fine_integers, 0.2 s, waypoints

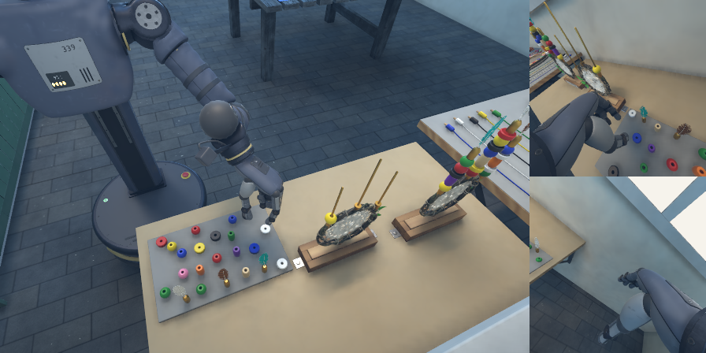R 540 -220 1035, 0 0 -100, 100 0 0, 96, tips 15 -12 123, 21 106 124, 4 106 125, -13 107 122, -28 104 102. L 623 303 847, 26 -22 -94, -64 -77 1, 16, tips 16 -25 125, 16 -68 126, 7 -44 74, -10 -40 66, -22 -39 60. Base. Camera 907 179 1362, -57 27 -77, 41 91 2
53977,-21969,103492,22213,22215,-8,9600,1495,-1206,12305,2111,10566,12423,395,10633,12532,-1254,10669,12162,-2815,10436,10223,62298,30295,84696,28028,-10090,4880,1600,1558,-2514,12468,1566,-6824,12602,651,-4405,7402,-998,-4024,6598,-2166,-3911,5960,0,0,0

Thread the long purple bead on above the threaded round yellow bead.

54011,-21983,103508,22213,22219,2,9600,1492,-1200,12307,2112,10562,12425,393,10631,12533,-1256,10666,12164,-2816,10434,10224,62471,25826,80696,28166,-9674,4869,1660,1546,-2536,12465,1554,-6801,12600,648,-4412,7420,-1004,-4018,6568,-2141,-3926,5875,35,0,14
